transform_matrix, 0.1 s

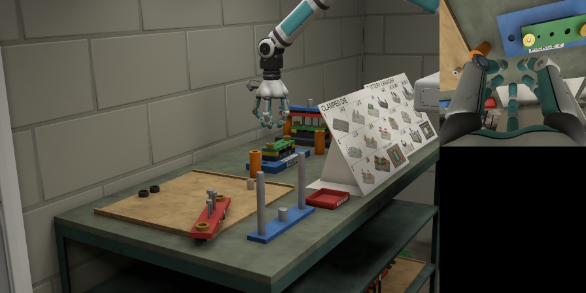R 702 -12 172, 0 0 -100, -89 -46 0, 37, tips 0 -27 146, 25 -8 146, 15 21 147, -15 22 147, -25 -8 146. Base. Camera -250 1588 544, 58 -78 -23, -81 -59 -4
matrix: 0.463 -0.886 -0.005 0.702 -0.886 -0.463 0.001 -0.012 -0.003 0.004 -1.000 0.172; gripper: 0.037; thumb: 0.000 -0.027 0.146; index: 0.025 -0.008 0.146; middle: 0.015 0.021 0.147; ring: -0.015 0.022 0.147; little: -0.025 -0.008 0.146
base: 0.000 0.000 0.000

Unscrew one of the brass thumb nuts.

matrix: 0.260 -0.966 -0.005 0.731 -0.966 -0.260 0.001 -0.044 -0.003 0.005 -1.000 0.156; middle: 0.016 0.021 0.147
